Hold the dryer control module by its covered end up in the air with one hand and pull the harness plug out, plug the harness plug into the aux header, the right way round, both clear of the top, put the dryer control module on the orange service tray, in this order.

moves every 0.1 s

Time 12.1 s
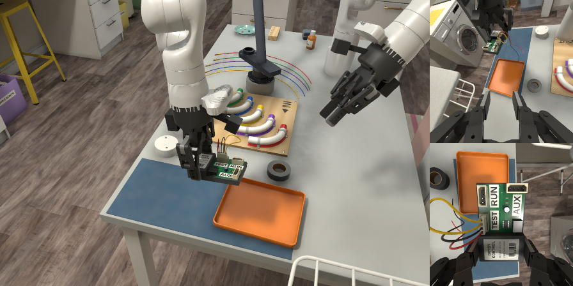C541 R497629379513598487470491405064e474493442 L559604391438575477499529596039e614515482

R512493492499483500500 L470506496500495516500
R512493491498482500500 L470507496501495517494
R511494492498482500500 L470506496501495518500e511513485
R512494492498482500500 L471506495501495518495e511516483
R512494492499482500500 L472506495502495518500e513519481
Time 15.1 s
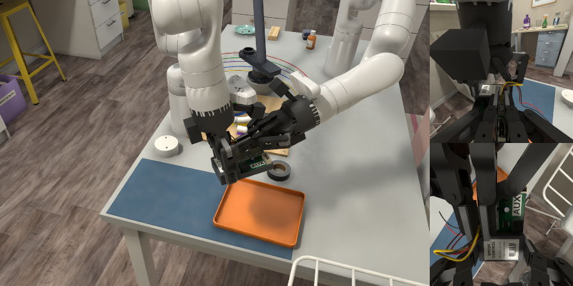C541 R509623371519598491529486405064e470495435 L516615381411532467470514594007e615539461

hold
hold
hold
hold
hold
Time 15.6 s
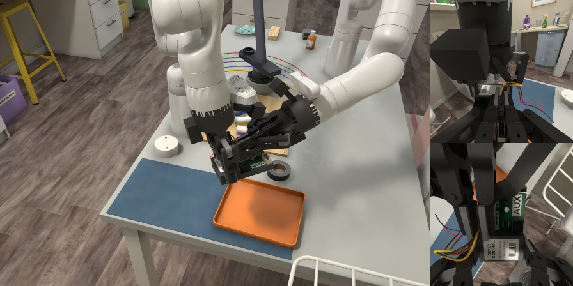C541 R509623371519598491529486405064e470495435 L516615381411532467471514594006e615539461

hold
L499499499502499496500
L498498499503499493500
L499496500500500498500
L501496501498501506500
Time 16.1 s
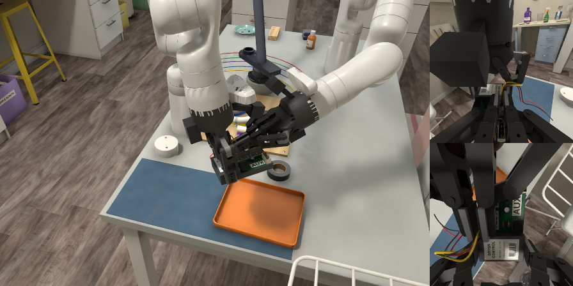C541 R509623371520598491529486405064e470495435 L516614381413537468471514595006e612537463

L501495501497501510500
L500494500497501509500
L499495500499500501500
L498496500502499495500
L497498500503499491500
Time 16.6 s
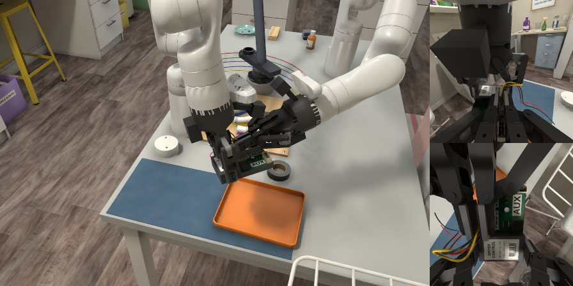C541 R509622372520598492529486405064e470495435 L516614381411532468470513595006e615539461

L498499499502499492500
L500498500500500499500
L501497500498501506500
L501496501497501509500
L501495501497501508500
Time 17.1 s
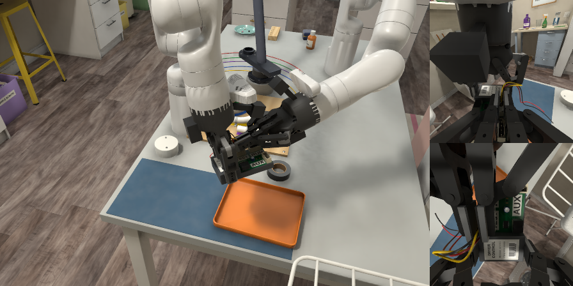C541 R509623371520598491529486405064e470495435 L516614381411533468471514595006e616539461

L500496500500500502500
L498497499502499495500
L497498500502499491500
L499500500502499492500
L500499500500500499500
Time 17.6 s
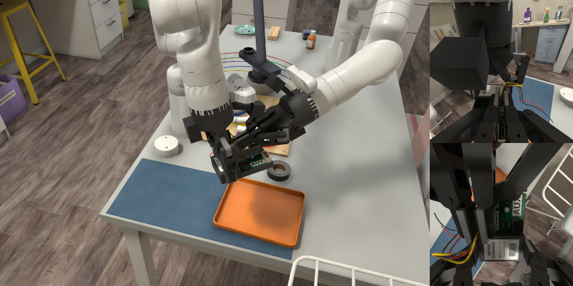C541 R509622372520598492529486405064e470495435 L516613381414539468471514595006e612535464

L501498500498501506500
L501496501497501509500
L501495501498501508500e510510493
L500496500500500502500
L498497499502499495500
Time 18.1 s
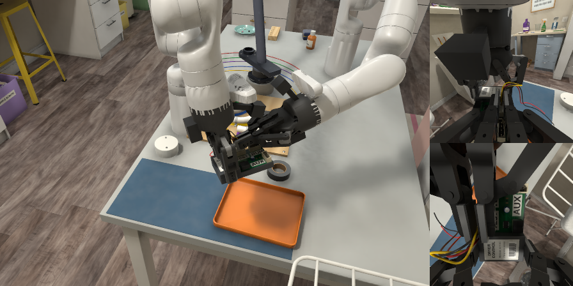C541 R509622372520598492529486405064e470495435 L516613381410530468470513595006e616539461

L498499499502499491500
L499500500502499491500
L500499500500499498500
L501498500498500506500
L502498500497501510500
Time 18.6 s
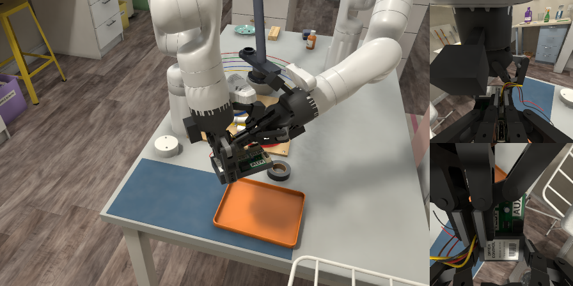C541 R509623371520598492529486405064e470495435 L515612381413536467470514594006e613536463

L502498501498502509500
L502503500501501501500
L501506499502499494500
L498503500503498490500
L498503500503498490500
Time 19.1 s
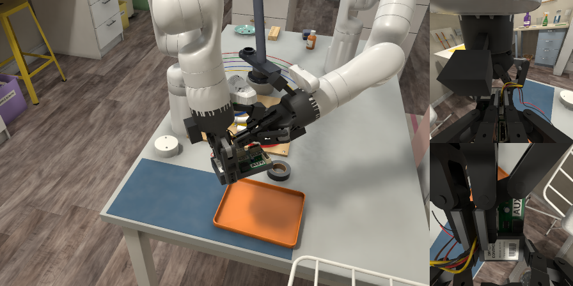C541 R509623372519598491529486405064e470495435 L515612381413537467470514595006e613536463

L500501500500500497500
L502499500498501505500
L503499500498501509500
L501498501498501509500
L500499500500500502500
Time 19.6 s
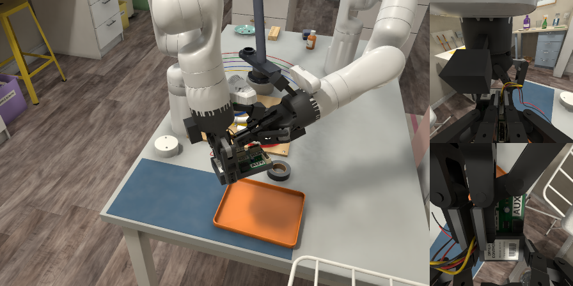C541 R509623372519598491529486405064e470495435 L516611381411531467470514594006e616538462

L500501499502499495500
L498499500501500495500
hold
hold
hold
hold
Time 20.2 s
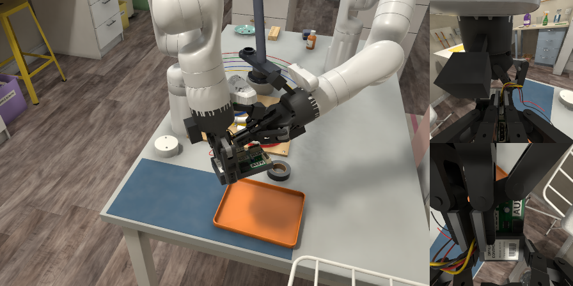C541 R509623372519598491529486405064e470495435 L515612381412535468471514595006e614536463

L500500500499500502500
L501499501499500504500
R500499500500499501500 L503498502499501505500
R500499499499497501500 L505496502498502505500
R501499498497492502500 L507498502497504503500
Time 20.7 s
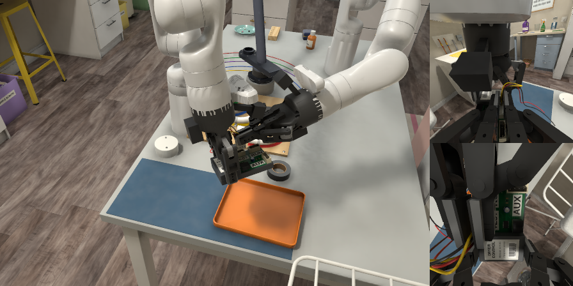C541 R509623371518598491533485407064e470495435 L517610382409528468472515595006e618538461

R502498497495487503500 L506500503497507501500
R503497497494484503500 L505500504498509500500
R502497496493484504500 L506499504497509500500
R502498496493484504500 L505501505497509499500
R504498497493483504500 L505502505497509498500
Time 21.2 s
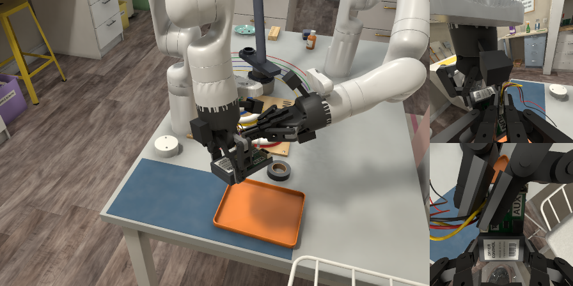C541 R510622369515597484561478424064e471494437 L520611384406528482487520597006e620543458

R503498498493483504500 L504500505497509498500
R503497497493483503500 L503501506497509498500
R503497497494483504500 L502503506497509497500
R504497498494483504500e496500503 L502502506497509497500
R504497499493483504500 L502501506497509496500
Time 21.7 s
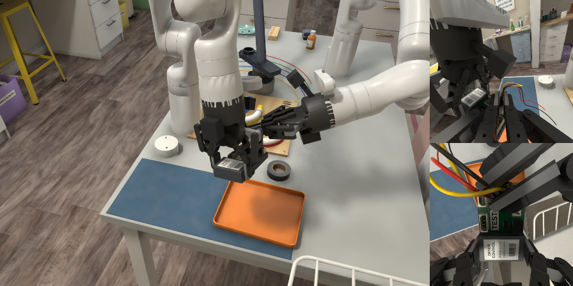C541 R512621368515596476584475452064e470494439 L522611387405532496505526596006e619547456

R504498499493483504500 L502503506497509495500
R505498499494484504500 L502503504498508495500
R504498500494484503500 L501503503498508496500
R503498500495487503500 L499503503498506496500
R503498500496491502500 L500503501499504497500
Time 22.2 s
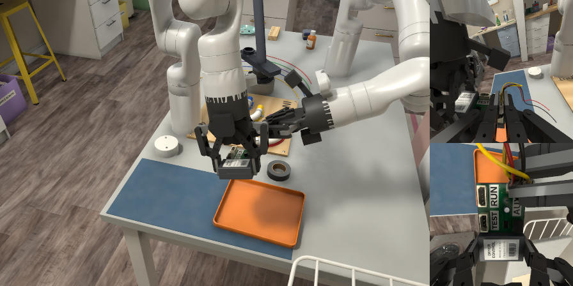C541 R514620368516594470595478480064e470493442 L522613390409540507520529593006e615551454

R502499500498495501500 L500500500
hold
R500500500 L499501500500500500500
hold
hold
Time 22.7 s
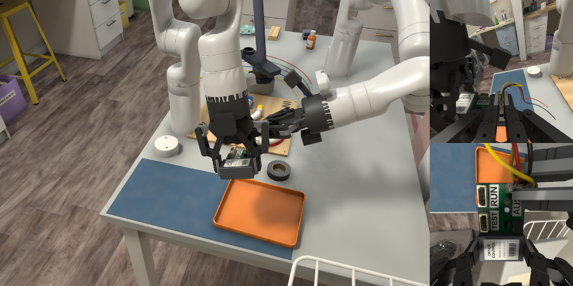C541 R515620368516594469596478483064e470493443 L523613389409541509522529593006e614552454

hold
hold
hold
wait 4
L501501500499501500500
L501503500
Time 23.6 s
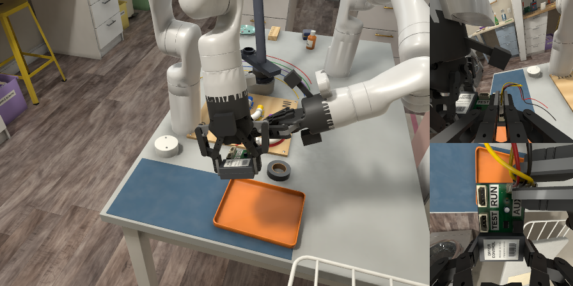C541 R515620368516594469596478483064e470493443 L523613390409541509522530593006e614553454

L501505499
L501504499
hold
L500501500
L500501499
R500499500 L500501499
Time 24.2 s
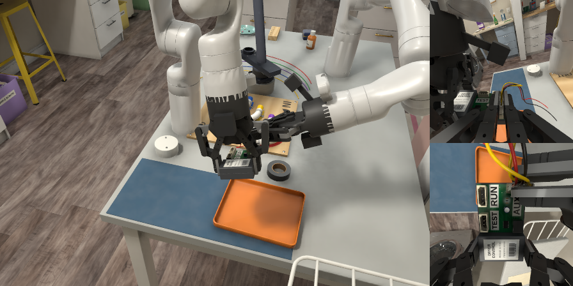C541 R515620368516594469596478483064e470493443 L523615389409541509523530593006e614554453

L500502499
L501502499
L501503499500499498500
L501504498499499497500
L501504499500500500500
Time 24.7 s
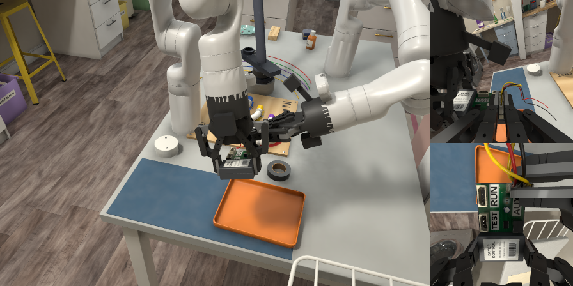C541 R514620367516593468596478483064e470493443 L523616389410542509523530593006e614554453

L502504499501501503500
hold
L501503499500500499500
hold
hold
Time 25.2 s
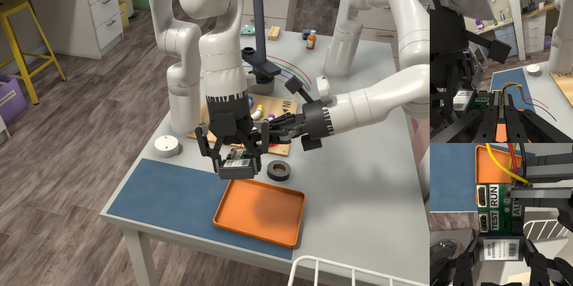C541 R514620367516593468596478483064e470493443 L523616389409540510523530593006e614556452

L501501500
L500500501500499499511
hold
L500500500
hold
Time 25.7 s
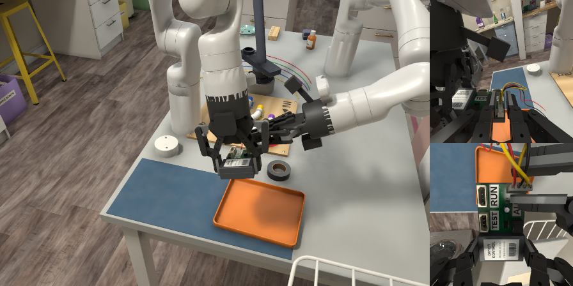C541 R515620368516594469596478483064e470493443 L523616389409541509523529593017e614555453

L500498500
R500499501 L505496500
R499498501 L510495499501500500506
R499496502500499499500 L515493498507497500500
R500495502500499498500 L514494499514494499506
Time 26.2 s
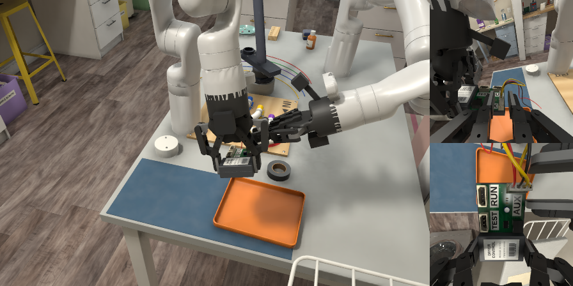C541 R514619368517594469596477484064e469493444 L527614389409541509521525595023e616554453

R501496502499499498500 L509495498518492498500
R500497502499499497500 L502498500520491498506e495499501
R500498503499499497500 L499501501521491498500
R501498502499499497500 L499500500521490498506
R501498502500499497500 L500500499521490498500
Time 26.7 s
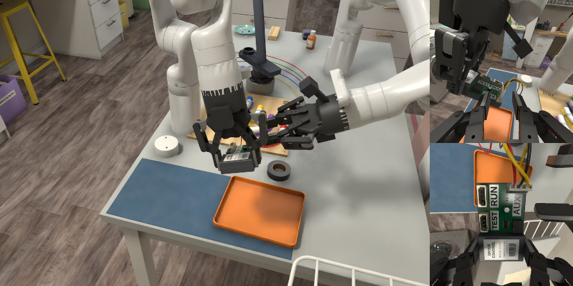C541 R515617369522592468595472486064e468493448 L529613388409541509504487599041e616553453

R500498502500499497500 L500500500521491498506
R501498503500499496500 L500501500521491497500
R501498503499500496500 L500500500521490497506
R500498502499500497500 L500499500521490498500
R500498502500499497500 L500500500521491498503
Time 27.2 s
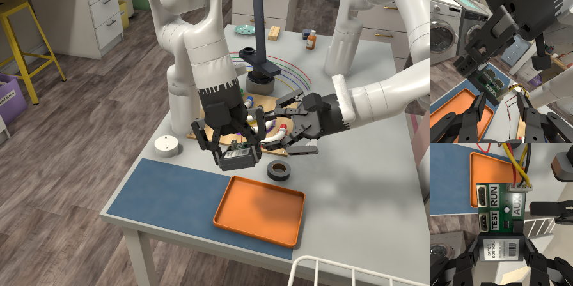C541 R515616371528590467593466487064e465493450 L529613388409541509485448584053e615552454

R500498502500499497500e486503500 L500501500521491498500
R500498503499499497500e484503500 L499500500521490498500
R500498503499499497500e485503501 L500500500521490498500
R500498502500499497500e485503500 L499500500521491498500
R500499502500499497500e485504499 L497502500519491498500
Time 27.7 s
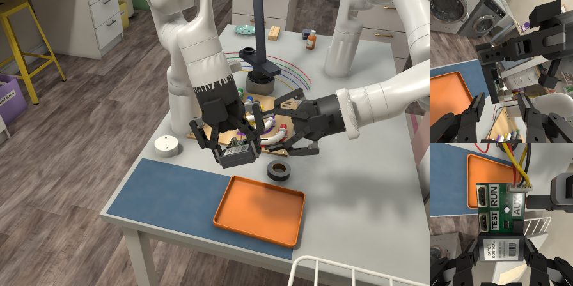C541 R515615372534588467592461490064e457494451 L529613388409541509470420552056e613553454

R500499502499499498500e486503500 L493503501516493498500
Re492502501 L488504502510496499500
R500499500500500499500 L487506501
L488507501
L491504501
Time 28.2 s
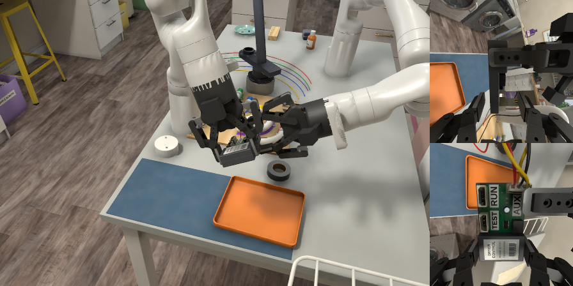C541 R515615373536587466591459491064e452495451 L524616389409541510465413536056e610555453

L495501501
hold
hold
hold
hold
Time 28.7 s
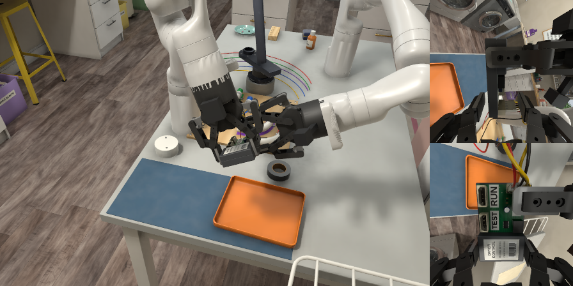C541 R515615373536587466591459491064e452495451 L522616389409541509465414536056e609555453

L502500501
L503500502500500500493
L502500501
L499500501500500500470
hold
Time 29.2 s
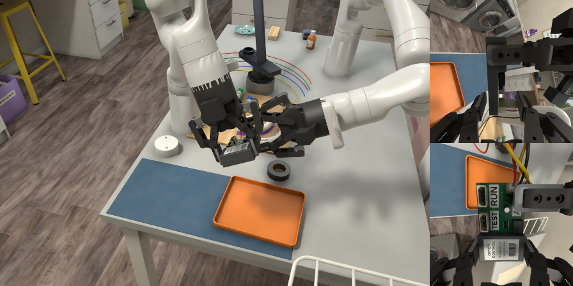C541 R515615373536587466591459491064e453495451 L523616390409540509465414536044e610554454

L499502500
hold
hold
hold
hold
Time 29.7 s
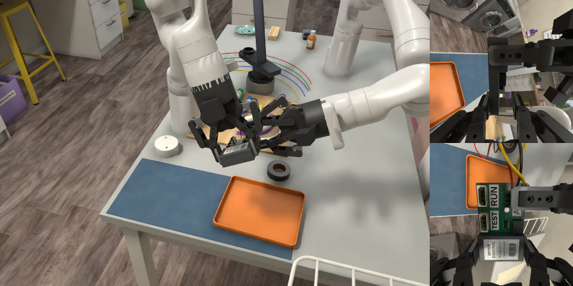C541 R515615373536587466591459491064e453495451 L523616389409541509465413536034e610554453

hold
hold
hold
hold
hold
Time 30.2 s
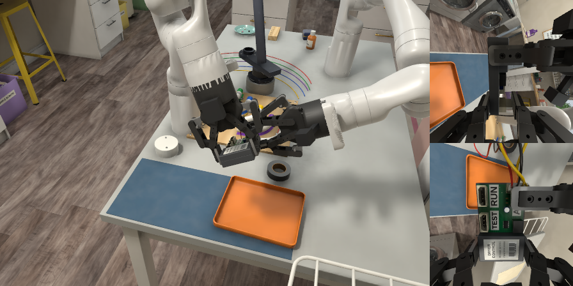C541 R515615373536587466591459491064e453495451 L523616389409541509465413536034e610554453

hold
hold
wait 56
L498500501499500500520
hold
hold
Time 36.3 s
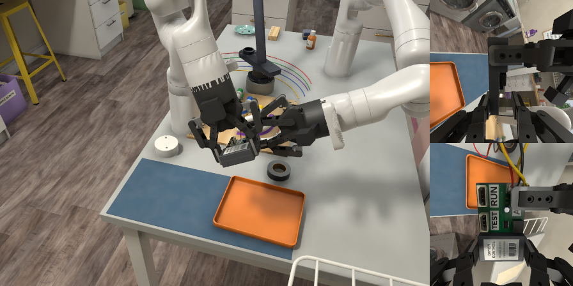C541 R515615373536587466591459492064e452495451 L523616389409541509465413536034e610554454

hold
L500499500
hold
L504498499
L512495499
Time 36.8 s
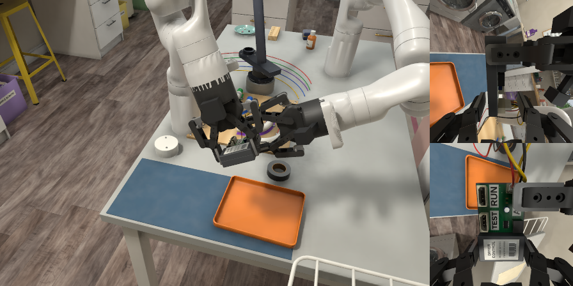C541 R515615373536587466591459491064e453495451 L523616390409541509465414536054e610553454

R500500500 L517492498496502500500
R500501499e496501496 L516493498490505501500
R500501498e496502495 L509497500485508502500
R501501498e498501495 L505499499481509502500
R501501498 L501499499479509502494
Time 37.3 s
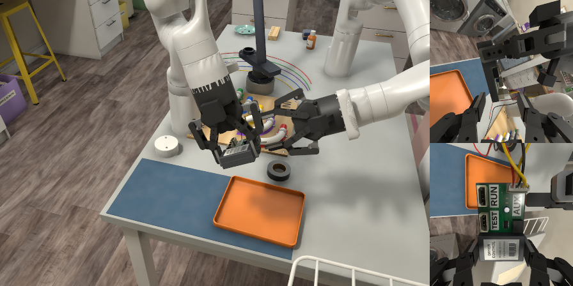C541 R515615372536587466591459491064e451496449 L530613389409541509472424558054e614552454

R500502498 L499500500478510502500
R500502498 L500500500479510502489
R501501498 L500500500479509503500
R501501498 L500501500479509503495e499500500
R500501498 L500500500479510502500
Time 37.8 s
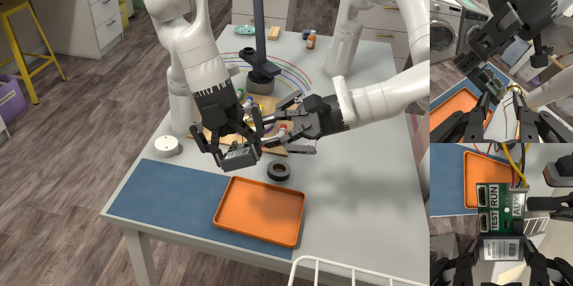C541 R516616371536587466591459491064e451496447 L530613389409541509488454588038e615552454

R500501498 L499499500479510502495
R501502498 L500500501479509502500
R501502498 L501501500479509502495
R500501498 L500499500479510503500
R500501497 L500500500479510503495
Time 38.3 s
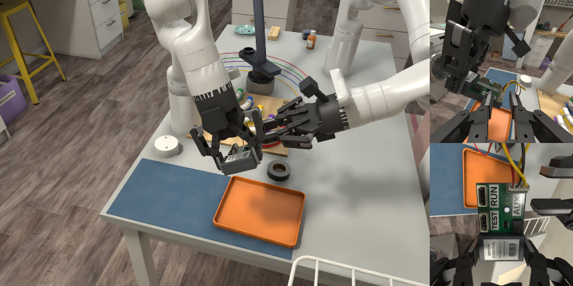C541 R516617370536587466591459491064e451497445 L529613389409541509505490599028e616552454

R501502497501500500500 L501501500479509502500
L497501500480509502496
R500501499 L492502501482509502500
R500501498 L489506502487506501500
L488506502
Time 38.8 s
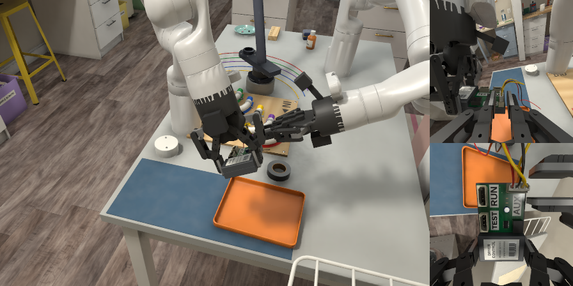C541 R516618368536587467591459491064e451497442 L527615389409541509523529593019e616553453

R500499500 L490503501499500500496
L495502500500500500500
L498501500
hold
L499500500500500500485
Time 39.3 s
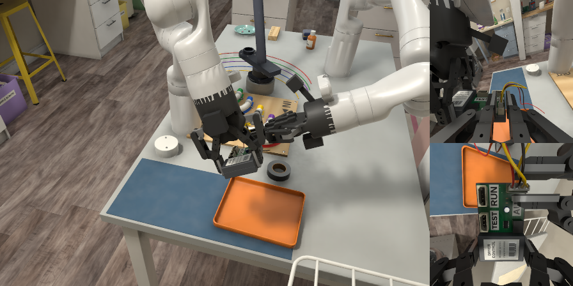C541 R516618368536587467591459490064e451497443 L524616390409541509523530593015e614554453

hold
hold
hold
hold
hold
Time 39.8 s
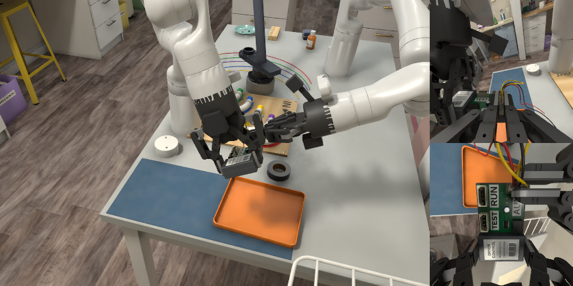C541 R516618368536587467591459490064e451497443 L524616389409541509523530593006e614554453

L500499501
hold
L499498501
hold
L499498501
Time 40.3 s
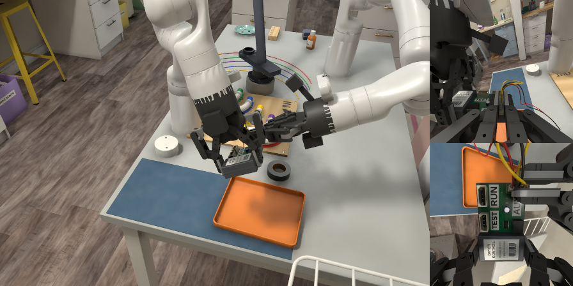C541 R516618369536587467591459491064e451497442 L524616390409541509523530593006e614554453

hold
hold
L499498500500500500517
hold
hold
L500499501
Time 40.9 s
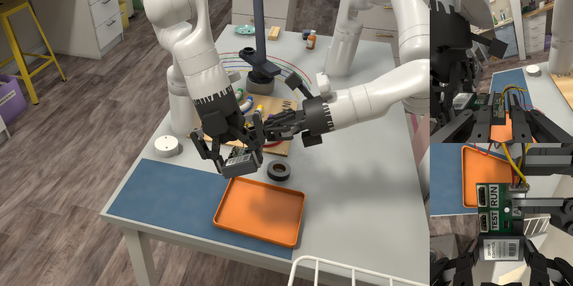C541 R516618368536587467591459490064e451497442 L523615390409541509523530593021e614553453

hold
L503501499
R499500500 L504499499
R497501500 L509497499
R495502501 L513495499
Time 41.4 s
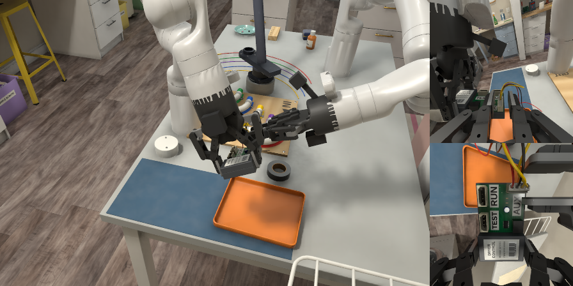C541 R515619368536587467591459490064e451497443 L526614390409541509523530593023e615553453

R495506504501501501500 L518493501500500499500
R495511506502501502500 L520493505500500497500
R498514508504502503500 L521492508499500495500
R501515508505503504500 L520493511499500494512e501477512
R504515508505503505500 L517496513500501493500
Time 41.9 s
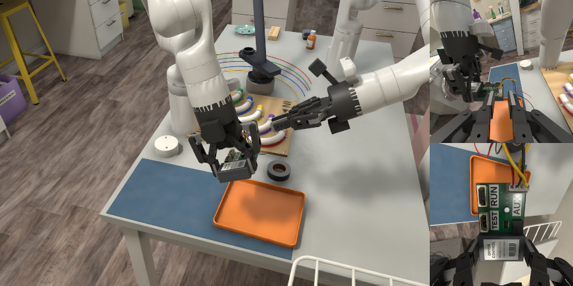C541 R514626372531591471592464485064e455497439 L537610394413548508525529593023e620543458

R506514508506503505500 L513497515500501493528
R508513507506503505500 L512497515499500494500
R509513506506504505500 L513498515499500494526
R510513506506504505500 L513498516500500494500
R511514506507503505500 L512497518500501494523
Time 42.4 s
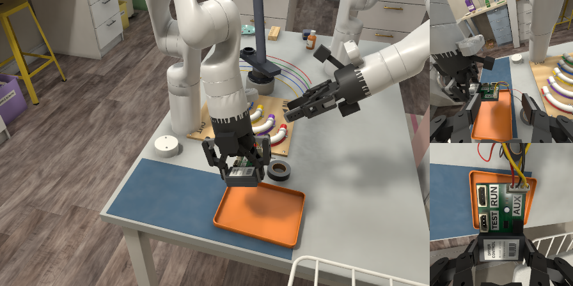C541 R519634376521596480593475475064e467497430 L544609402419557508528527592072e620531466

R512515505507504505500 L513498519500501493500
R513517505508505506500 L514499521499500492500
R514520506509505507500 L513498520499500492500
R515523505510505508500 L512498519500501493500
R515526503509505507500 L510500515500500495500
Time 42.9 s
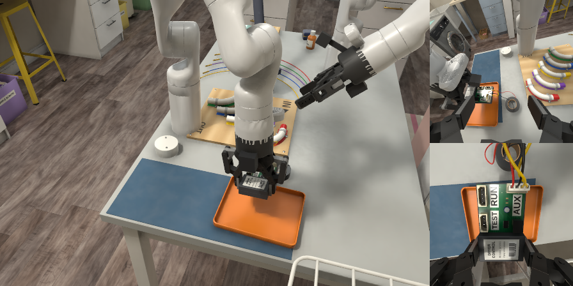C541 R527645378507600496593492463064e481503413 L551608413427568507531524592085e619520476

R513526500508504506500 L506499509500500497500
R508522499506503504500 L502499505500501498500
R505516498503502502500
R502509498
R501502499500500500500
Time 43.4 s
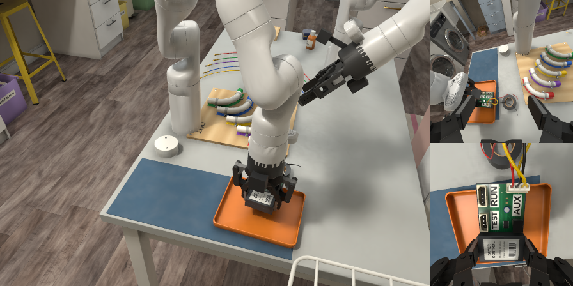C541 R530655377502600503591500459064e490511401 L552608415428569507532524592085e619518479

L500500500
R500499500
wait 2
R499504497
R497509494
R496514492
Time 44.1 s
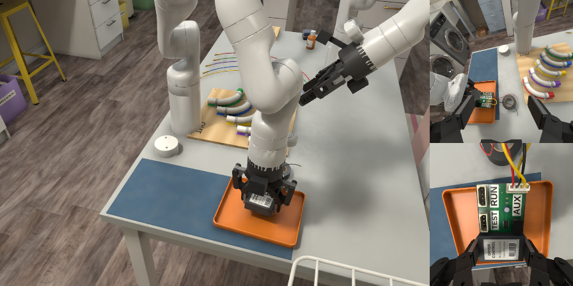C541 R529657376501600503591500459064e490513399 L552608415428569508532523592085e619518479

R495515490
R496513492
R498509494
R499507497
R499505499
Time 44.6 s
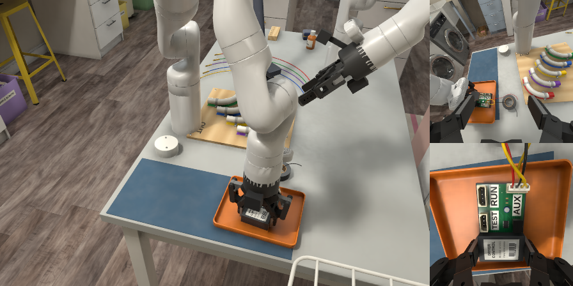C541 R528663373502600503591500459064e491517393 L552608415428569508532523592085e619518479

hold
hold
R500502500500500500516
hold
hold
